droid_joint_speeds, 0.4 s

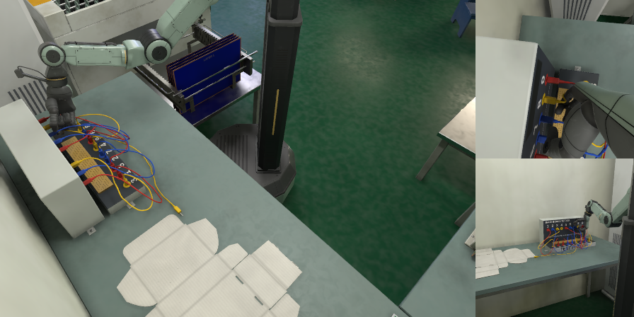R joints -30 45 64 20 -95 109, 659 470 911, -14 86 -50, 23 -46 -86, 16, tips 22 32 129, 23 83 131, 8 52 88, -13 48 80. Torso joints 595. Base. Camera 27 1259 1761, 1 -63 -78, -100 -2 0

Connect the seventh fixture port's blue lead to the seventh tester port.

[0.02, -0.09, 0.36, -0.01, -0.22, -0.08, 0.88, 0.000, 0.000, 0.000, 0.000, -0.006, 0.000, 0.000, 0.000, 0.000, 0.000, 0.000, 0.000, 0.000, 0.000, 0.000, 0.000]
